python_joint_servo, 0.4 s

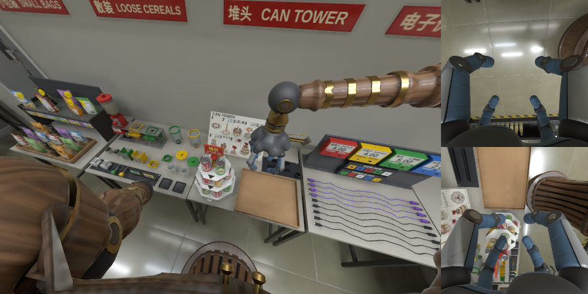R joints 38 108 -92 130 104 -78 -46, 479 -69 408, -2 -2 -100, -71 70 0, 59, tips 0 -39 178, 40 0 179, 0 40 179, -39 0 179. L joints 33 37 88 94 -37 -95 6, 79 782 -3, 0 0 -100, 64 -77 0, 120, tips 0 70 179, 69 0 179, 0 -69 179, -69 0 179. Torso joints 420. Base. Camera 111 20 901, 63 15 -76, 23 -97 0
right.servo_j([0.662, 1.891, -1.608, 2.266, 1.819, -1.359, -0.796])
right.gripper.move(0.059)
right.move_thumb(0.000, -0.039, 0.178)
right.move_index(0.040, 0.000, 0.179)
right.move_middle(0.000, 0.040, 0.179)
right.move_ring(-0.039, 0.000, 0.179)
left.servo_j([0.574, 0.647, 1.533, 1.641, -0.650, -1.652, 0.112])
left.gripper.move(0.120)
left.move_thumb(0.000, 0.070, 0.179)
left.move_index(0.069, 0.000, 0.179)
left.move_middle(0.000, -0.069, 0.179)
left.move_ring(-0.069, 0.000, 0.179)
torso.move(0.420)
base.move(0.000, 0.000, 0.000)

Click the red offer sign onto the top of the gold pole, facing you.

finish()
